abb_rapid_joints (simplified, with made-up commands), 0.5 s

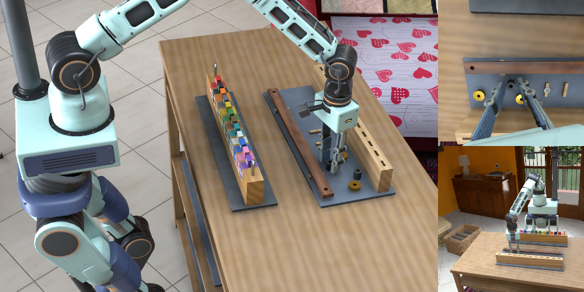R joints -5 56 -26 80 28 50 -45, 608 -112 39, 1 0 -100, -27 96 0, 34. Torso joints 386. Base. Camera 57 -1341 1169, 17 76 -63, 97 -23 -1
MoveAbsJ [-5.0,55.7,-25.7,80.0,27.9,50.2,-44.6], v10, fine, tool0;
g_MoveTo 34.1;
Set_torso [385.7];
Set_base [0.0,0.0,0.0];

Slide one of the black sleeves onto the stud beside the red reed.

MoveAbsJ [-4.9,55.9,-25.6,80.1,28.0,50.0,-44.6], v10, fine, tool0;
g_MoveTo 0.1;
Set_base [-0.1,0.0,0.0];
